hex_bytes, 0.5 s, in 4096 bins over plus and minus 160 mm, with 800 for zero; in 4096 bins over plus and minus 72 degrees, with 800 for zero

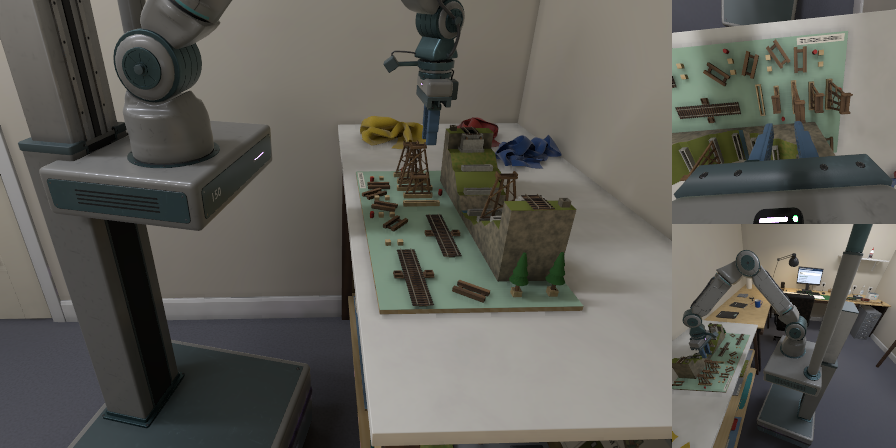R 194 298 945, 1 100 0, -3 0 100, 29. Base. Camera 440, 0 47 88, 100 0 0

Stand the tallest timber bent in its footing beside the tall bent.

8988FC818800800800BB6800800800
